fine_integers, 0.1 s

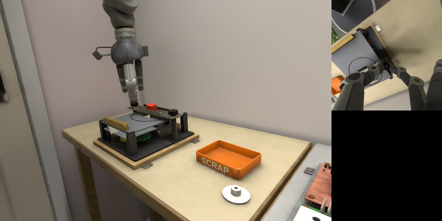R 589 66 922, -1 -4 -100, 72 69 -4, 12, tips 0 -19 176, 30 125 157, 0 17 178, -30 125 157. Camera 138 -383 1028, 79 56 -25, 57 -82 -7
58904,6597,92176,12297,28826,-649,1233,0,-1882,17567,3034,12459,15714,0,1681,17777,-3034,12474,15672

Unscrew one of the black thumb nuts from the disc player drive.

59027,6471,92156,18187,25403,-573,1272,0,-1906,17567,3034,12475,15707,0,1680,17781,-3034,12431,15684
